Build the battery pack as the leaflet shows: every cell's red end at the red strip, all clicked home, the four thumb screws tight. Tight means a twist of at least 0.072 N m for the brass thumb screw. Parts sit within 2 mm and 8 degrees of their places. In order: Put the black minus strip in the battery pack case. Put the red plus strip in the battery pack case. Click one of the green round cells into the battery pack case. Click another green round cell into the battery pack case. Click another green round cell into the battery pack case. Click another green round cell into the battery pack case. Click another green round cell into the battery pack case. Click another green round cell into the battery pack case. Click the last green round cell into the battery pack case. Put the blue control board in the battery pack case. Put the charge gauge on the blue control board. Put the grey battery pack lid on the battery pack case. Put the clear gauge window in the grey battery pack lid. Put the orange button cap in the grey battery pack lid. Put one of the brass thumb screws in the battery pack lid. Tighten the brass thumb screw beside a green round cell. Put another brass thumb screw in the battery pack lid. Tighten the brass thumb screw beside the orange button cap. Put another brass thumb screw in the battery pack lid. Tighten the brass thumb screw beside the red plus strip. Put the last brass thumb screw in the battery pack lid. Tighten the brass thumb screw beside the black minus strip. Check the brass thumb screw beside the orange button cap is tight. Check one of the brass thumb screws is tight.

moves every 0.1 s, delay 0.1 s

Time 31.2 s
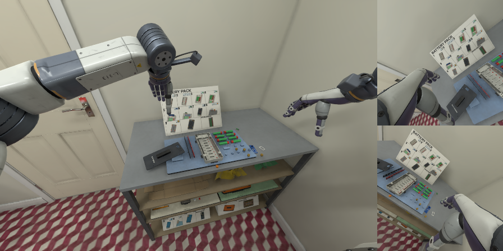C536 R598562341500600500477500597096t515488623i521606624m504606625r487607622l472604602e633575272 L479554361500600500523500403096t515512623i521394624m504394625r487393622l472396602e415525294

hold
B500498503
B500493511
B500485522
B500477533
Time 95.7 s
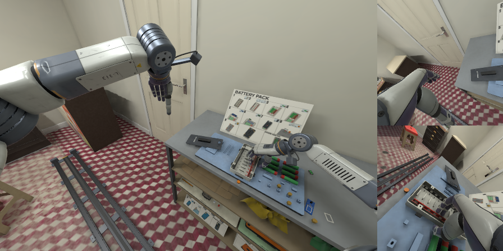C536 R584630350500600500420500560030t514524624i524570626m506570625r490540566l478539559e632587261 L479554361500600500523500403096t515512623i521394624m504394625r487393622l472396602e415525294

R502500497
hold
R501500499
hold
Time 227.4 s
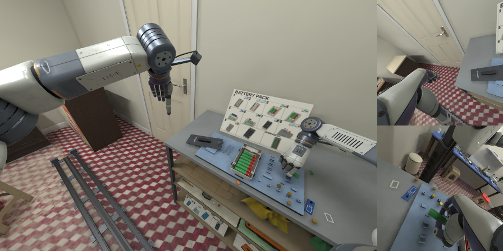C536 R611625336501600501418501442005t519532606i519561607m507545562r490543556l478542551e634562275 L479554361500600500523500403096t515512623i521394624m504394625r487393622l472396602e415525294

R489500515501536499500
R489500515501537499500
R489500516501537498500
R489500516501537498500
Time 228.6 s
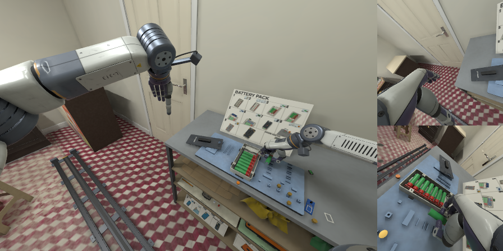C536 R599625354506600494435509575005t519532606i519561607m507545562r490543556l478542551e636553266 L479554361500600500523500403096t515512623i521394624m504394625r487393622l472396602e415525294

R489500517499536500500
R489500517499536500500
R489500517499537500500
R490500516498537499500
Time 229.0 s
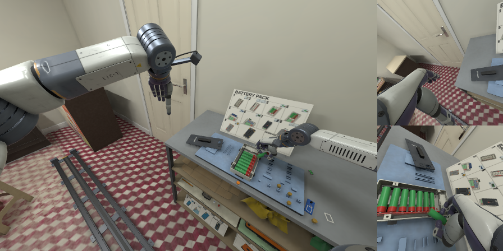C536 R594625361502599489483511598005t519532606i519561607m507545562r490543556l478542551e635558271 L479554361500600500523500403096t515512623i521394624m504394625r487393622l472396602e415525294

R490500516498537499500
R490499517499537500500e487524528
R490500516499535500500e485522529
R491501515499533500500
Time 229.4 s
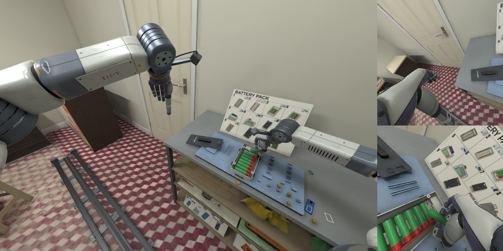C536 R590625367496599488526512596005t519532606i519561607m507545562r490543556l478542551e630568281 L479554361500600500523500403096t515512623i521394624m504394625r487393622l472396602e415525294

R492505511498527500500
R494507508499521500500
R496510505499513500500
R499510503500507500500
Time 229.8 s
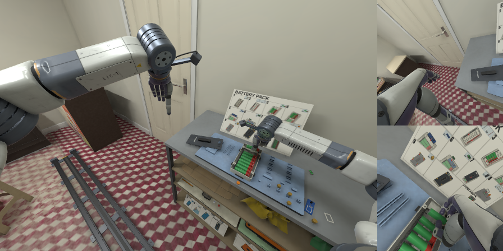C536 R587628371492599489558514580005t519532606i519561607m507545562r490543556l478542551e625574288 L479554361500600500523500403096t515512623i521394624m504394625r487393622l472396602e415525294

R499507501
R500504500500501500500
hold
Rt500507496i500494498
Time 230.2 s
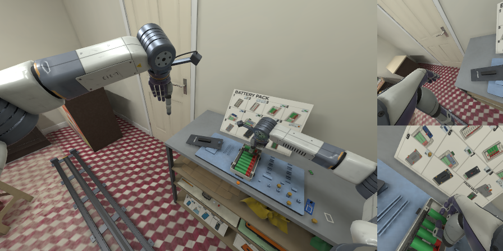C536 R587630372491599489560514579005t519532606i519561607m507545562r490543556l478542551e625575289 L479554361500600500523500403096t515512623i521394624m504394625r487393622l472396602e415525294

hold
hold
hold
R500501499
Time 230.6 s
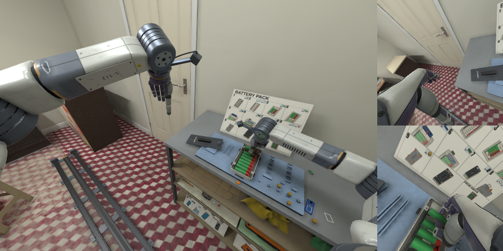C536 R587630372491599489560514579005t518533606i518561608m507545562r490543556l478542551e625575289 L479554361500600500523500403096t515512623i521394624m504394625r487393622l472396602e415525294

R501502499500499500500
R502505499
R502506499500499500500
R501507499
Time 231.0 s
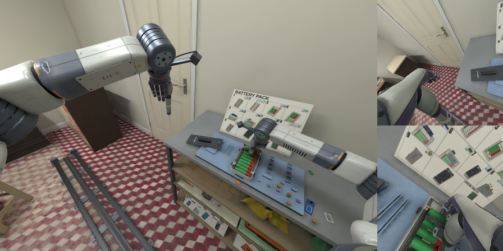C536 R587631371491599488559514579005t518533606i518561608m507545562r490543556l478542551e625575288 L479554361500600500523500403096t515512623i521394624m504394625r487393622l472396602e415525294

R501506500
R500505500
R500504500
R500504500
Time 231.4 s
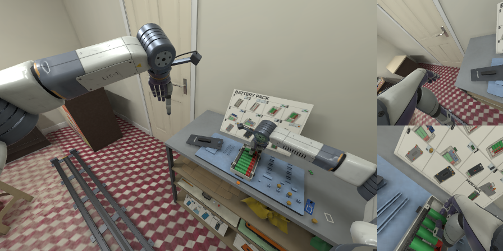C536 R587633371492599488559514580005t518533606i518561608m507545562r490543556l478542551e625576288 L479554361500600500523500403096t515512623i521394624m504394625r487393622l472396602e415525294

hold
hold
hold
hold
hold
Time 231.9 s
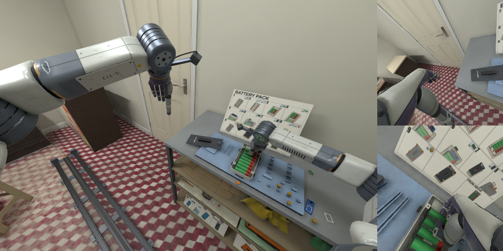C536 R587634371492599489559514580005t519533606i518561608m507545562r490543556l478542551e625576288 L479554361500600500523500403096t515512623i521394624m504394625r487393622l472396602e415525294

Rt500506497i501494497
Rt500502499i501498499
Rt500499500i500501500
Rt500497500i500503500
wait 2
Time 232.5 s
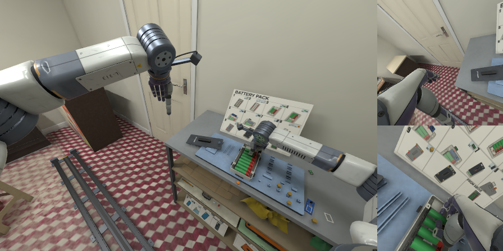C536 R587634371492599489559514580007t519531605i518562608m507545562r490543556l478542551e625576288 L479554361500600500523500403096t515512623i521394624m504394625r487393622l472396602e415525294

hold
R500500500t500498501i499503501
R500499500
R500494499t500497501i499503501
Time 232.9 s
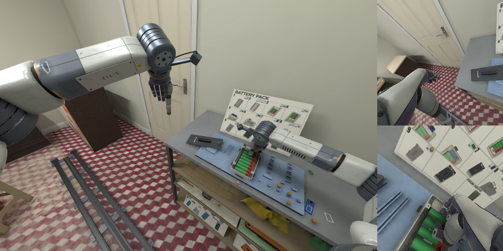C536 R587633371492599489559514580009t519530606i518564608m507545562r490543556l478542551e625576288 L479554361500600500523500403096t515512623i521394624m504394625r487393622l472396602e415525294

R499490498i499503501
R496490495499500501500t499500500i500501500m500499502r500499502l500499501
R492493492497501502500m500499506r500499504l500498504
R493499493i500499499m500500507l501497504
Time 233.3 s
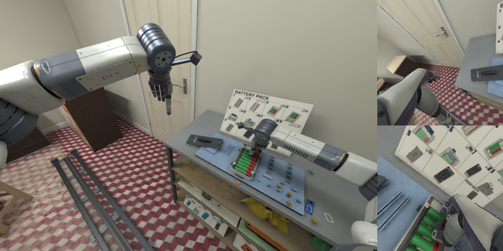C536 R586630369491599487559516579010t518529606i517566609m507544565r490542558l478541552e625575288 L479554361500600500523500403096t515512623i521394624m504394625r487393622l472396602e415525294

R496505497t500501500m500500506r501497504l501499505
R499509500i500499499m500500504r500498503
R499511500i500499500m500499502r500499503l501500502
R499510500i500500501l500500501
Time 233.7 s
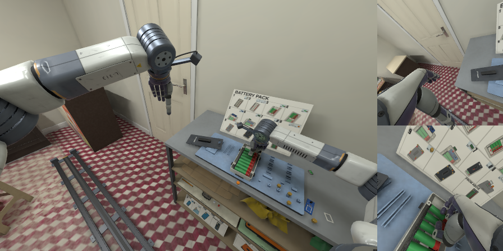C536 R585632369490599487560516579008t518530606i518564606m507544572r490540563l479539557e625576288 L479554361500600500523500403096t515512623i521394624m504394625r487393622l472396602e415525294

R499509500i500500502r500501501
R498508499i500501503r500501501
Ri499502504
hold
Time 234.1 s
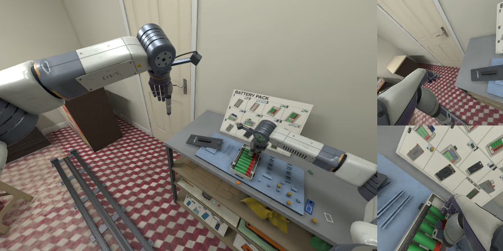C536 R585632369490599487560516579007t518530606i518562605m507543572r490540564l478539558e625576288 L479554361500600500523500403096t515512623i521394624m504394625r487393622l472396602e415525294

Ri499503505
hold
Ri499504506
Ri499505506
Ri498505506
Ri498506505
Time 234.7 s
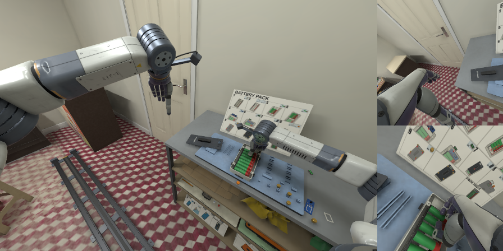C536 R585632369490599488560516579007t518530606i518562607m507543572r490540564l478539558e625576288 L479554361500600500523500403096t515512623i521394624m504394625r487393622l472396602e415525294

Ri498506505
R500510499i498507505
hold
R500510499i498508506
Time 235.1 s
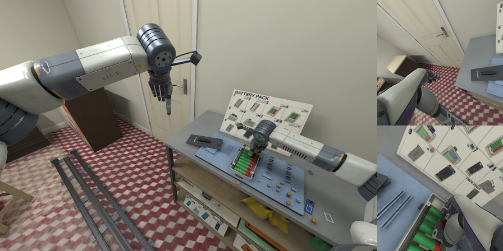C536 R585632369490599488559516579007t518530606i518562607m507543572r490540564l478539558e625576288 L479554361500600500523500403096t515512623i521394624m504394625r487393622l472396602e416525294

hold
Ri498509506
hold
Ri498510506
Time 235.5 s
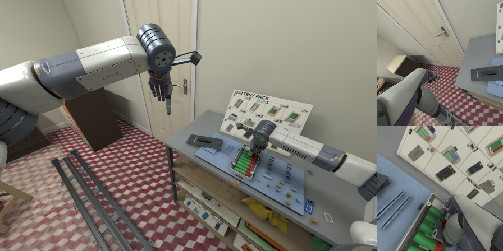C536 R585632369490599488559516579007t518530606i518562607m507543572r490540564l478539558e625576289 L479554362500600500523500403096t515512623i521394624m504394625r487393622l472396602e416525294

hold
Ri498511506
R500511499
R500512499
Ri498511506
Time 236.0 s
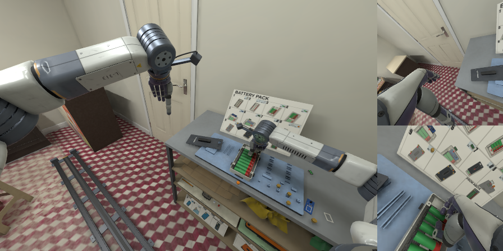C536 R585632369490599488559516579008t518530606i518564608m507543572r490540564l478539558e625576289 L479554362500600500523500403096t515512623i521394624m504394625r487393622l472396602e416525294

Ri498510506
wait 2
R501509499t500501500i499502502m500500503r500500502l501500502
R501507499t500503499i500497500m500500501r500500501l501500501
R501502499t500506498i501495498m500500498r500500498l501501498
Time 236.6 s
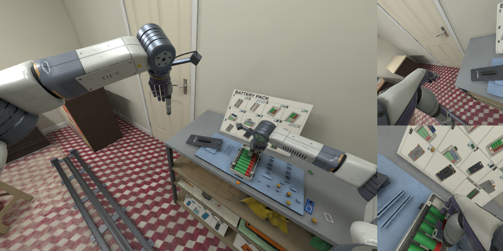C536 R585632369490599487559516579006t518532606i518562606m507543573r490540565l479539559e625576288 L479554361500600500523500403096t515512623i521394624m504394625r487393622l472396602e415525294

R501495498498498500500t500506497i501494498l501500497
R502485494499494500500m500500497r500500497l501500497
R505477491500490500500t500503499i500497499m500500497r500500497l500500498
R508479486501483499500t499495503i499504503m500500502r500500502l500500503
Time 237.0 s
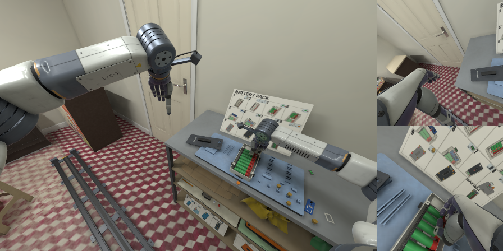C536 R586626366491599485552517584000t518538603i519557605m507543569r490540561l479540555e627573286 L479554361500600500523500403096t515512623i521394624m504394625r487393622l472396602e415525294

R511485482502477499500m500499504r500500502
R515493477502471499500
R517497474503467500500t500498501m499500502r500500502
R518499472503465500500l500500501
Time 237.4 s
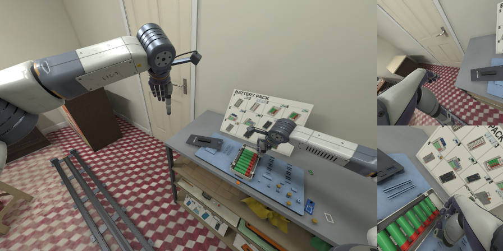C536 R591624359498599486521514597005t517532606i518562608m507542573r490540564l479539559e634561273 L479554361500600500523500403096t515512623i521394624m504394625r487393622l472396602e415525294

R518500471503464501500m500501501r500500502
R518500470503464501500m500501501e505461465
R519501471503464501500e503466466
R518500472503466502500e501475471
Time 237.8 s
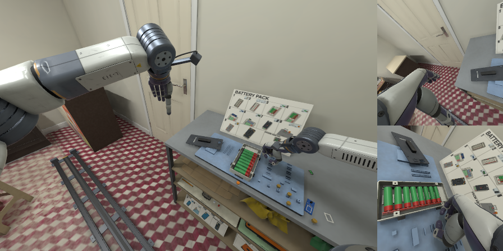C536 R598624347503599490473510596006t517532606i518562608m506543574r490540566l479539560e637545259 L479554361500600500523500403096t515512623i521394624m504394625r487393622l472396602e415525294

R518500474503468502500e500485477
R518500474503468502500e502498476
R519501473502465502500
R519501472502464503500
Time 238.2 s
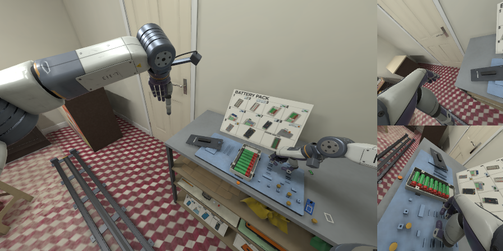C536 R606624337504600496435506576006t517532606i518562608m506543574r490540566l479539560e638543249 L479555361500600500523500403096t515512623i521394624m504394625r487393622l472396602e415525294

R519500471502463503500
R518500471502463503500
R518500471501463503500
R519501472500463503500
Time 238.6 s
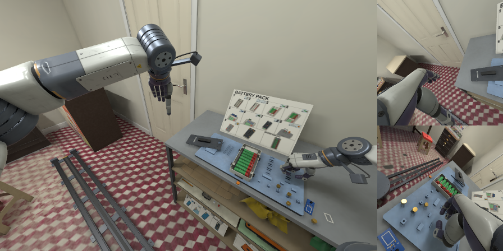C536 R613624326501600500407501536006t517532606i518562608m506543574r490540566l479539560e638545246 L479555361500600500523500403096t515512623i521394624m504394625r487393622l472396602e415525294

R520501472500464503500
R519501473499464503500
R518501473499466502500
R516506476499470502500
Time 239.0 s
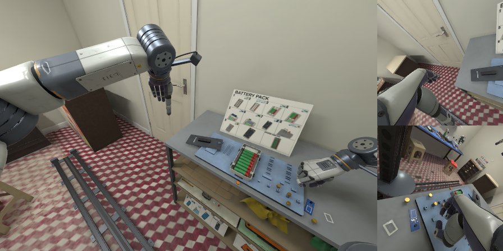C536 R620624316497600501401497490006t517532606i518562608m506543574r490540566l479539560e638547247 L479555361500600500523500403096t515512623i521394624m504394625r487393622l472396602e415525294

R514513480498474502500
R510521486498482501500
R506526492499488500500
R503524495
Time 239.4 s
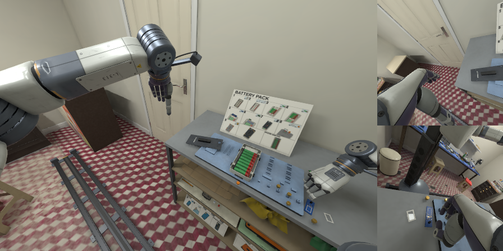C536 R624632309495600499407494463006t517532606i518562608m506543574r490540566l479539560e638549251 L479555361500600500523500403096t515512623i521394624m504394625r487393622l472396602e415525294

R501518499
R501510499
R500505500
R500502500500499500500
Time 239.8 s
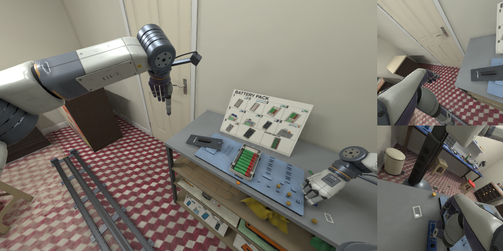C536 R624636309495600499408495462006t517532606i518562608m506543574r490540566l479539560e638550254 L479555361500600500523500403096t515512623i521394624m504394625r487393622l472396602e415525294

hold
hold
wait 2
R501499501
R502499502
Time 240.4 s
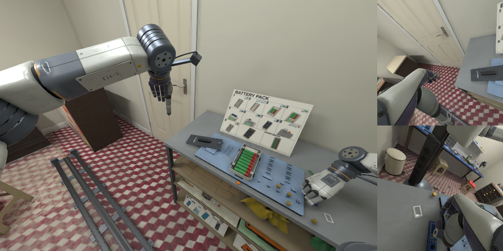C536 R624636309495600498408495461006t517532606i518562608m506543574r490540566l479539560e638550254 L479555361500600500523500403096t515512623i521394624m504394625r487393622l472396602e415525294

R505499504
R508499506
R513498510
R517499513
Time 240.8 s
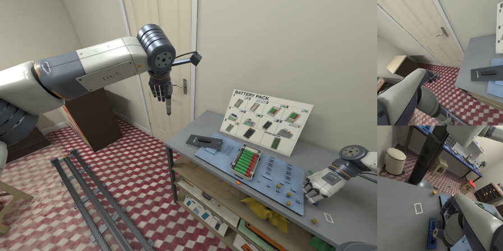C536 R627635311495600498408495461006t517532606i518562608m506543574r490540566l479539560e638551256 L479555361500600500523500403096t515512623i521394624m504394625r487393622l472396602e415525294

R519500514
R518501513
R514501510499499499500
R509502507
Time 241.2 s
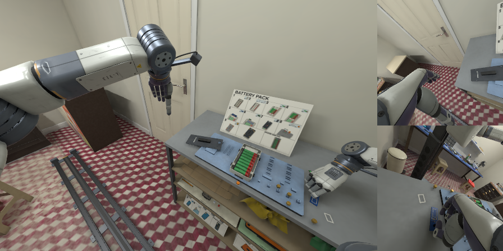C536 R634635316495600498408494461006t517532606i518562608m506543574r490540566l479539560e637554261 L479555361500600500523500403096t515512623i521394624m504394625r487393622l472396602e415525294

R505501504
hold
hold
hold
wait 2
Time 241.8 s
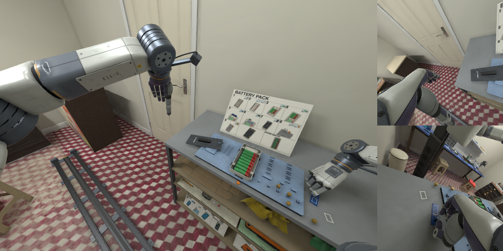C536 R635636317496600498408495461006t517532606i518562608m506543574r490540566l479539560e637555263 L479555361500600500523500403096t515512623i521394624m504394625r487393622l472396602e415525294

hold
R500502501
R500503501
R500507500501501501500
R501509500
R501510500500501500500
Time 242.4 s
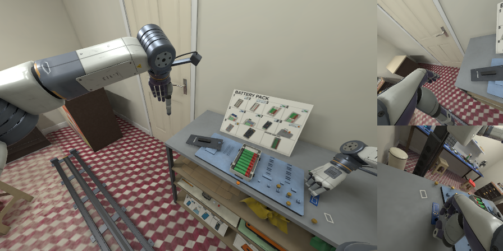C536 R635639318495600498408494461006t517532606i518562608m506543574r490540566l479539560e637556264 L479555361500600500523500403096t515512623i521394624m504394625r487393622l472396602e415525294

R500508501
R500506500
hold
hold
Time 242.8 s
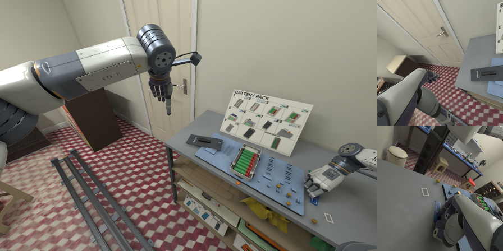C536 R636640318495600498408495462006t517532606i518562608m506543574r490540566l479539560e637556265 L479555361500600500523500403096t515512623i521394624m504394625r487393622l472396602e415525294

Rt500505500i500495500
hold
Ri501495500
Ri501495500
Rt500496500i500495500
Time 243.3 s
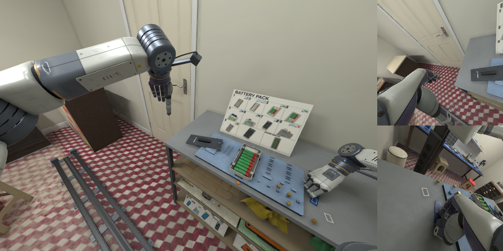C536 R636640318495600498408495462000t517536606i519558608m506543574r490540566l479539560e637556265 L479555361500600500523500403096t515512623i521394624m504394625r487393622l472396602e415525294

Ri500495500
Rt500500499i500499499
Rt501504499i501498498m500500497r500500498l500500498
Rr500500497
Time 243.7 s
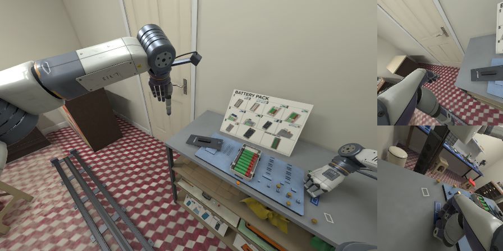C536 R636640318495600498408495462000t517534606i519554608m506543574r490540566l479539560e637556265 L479555361500600500523500403096t515512623i521394624m504394625r487393622l472396602e415525294

Ri500497498m500500497l501500497
Rt500503499i500497499m500500497r500500497
Rm500500497r500500497l501501498
Rm500500497r500500497l500500498
